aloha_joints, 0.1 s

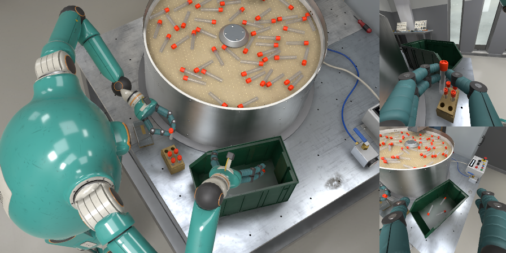R joints 36 69 12 134 -99 74 -84, 459 -227 1105, 65 50 -57, 68 -71 15, 126, tips 0 -75 146, 12 74 147, -12 74 147. L joints 38 72 -68 133 104 14 28, 352 59 885, 45 -87 -18, -89 -44 -10, 8, tips 0 13 145, 12 -13 146, -12 -11 146. Torso joints 455. Base. Camera 13 -798 2522, 22 45 -87, 93 -37 4
[0.672, 1.259, -1.186, 2.318, 1.820, 0.251, 0.494, 0.06, 0.000, 0.013, 0.145, 0.012, -0.013, 0.146, -0.012, -0.011, 0.146, 0.623, 1.208, 0.214, 2.332, -1.734, 1.289, -1.460, 1.00, 0.000, -0.075, 0.146, 0.012, 0.074, 0.147, -0.012, 0.074, 0.147, 0.455, 0.000, 0.000, 0.000]

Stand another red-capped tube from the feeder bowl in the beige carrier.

[0.568, 1.163, -1.197, 2.261, 1.812, 0.389, 0.521, 0.00, 0.000, 0.002, 0.141, 0.012, -0.005, 0.143, -0.012, -0.002, 0.143, 0.622, 1.207, 0.212, 2.332, -1.734, 1.288, -1.461, 1.00, 0.000, -0.075, 0.146, 0.012, 0.074, 0.147, -0.012, 0.074, 0.147, 0.456, 0.000, 0.000, 0.000]
